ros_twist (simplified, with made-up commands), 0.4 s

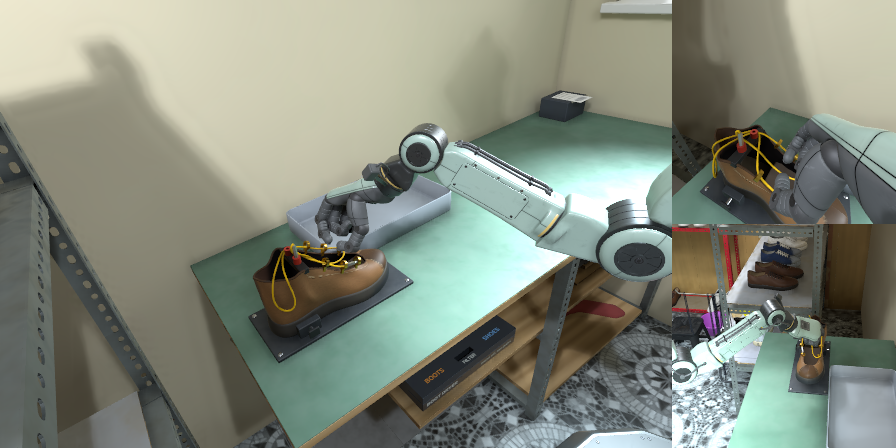R 731 110 149, 15 47 -87, 94 -34 -3, 8, tips 22 37 129, 24 76 131, 8 52 90, -13 49 80. Base. Camera 352 628 622, 48 -68 -55, -85 -50 -13

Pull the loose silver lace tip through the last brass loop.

twist: {linear: {x: -0.043, y: -0.012, z: -0.085}, angular: {x: -0.15, y: 0.07, z: -0.20}}
gripper: {position: 0.008}
thumb: {thumb_x: 0.000, thumb_y: 0.000, thumb_z: 0.000}
index: {index_x: 0.000, index_y: 0.000, index_z: 0.000}
middle: {middle_x: 0.000, middle_y: 0.000, middle_z: 0.000}
ring: {ring_x: 0.000, ring_y: 0.000, ring_z: 0.000}
cmd_vel: {linear: {x: 0.000, y: 0.000}, angular: {z: 0.000}}
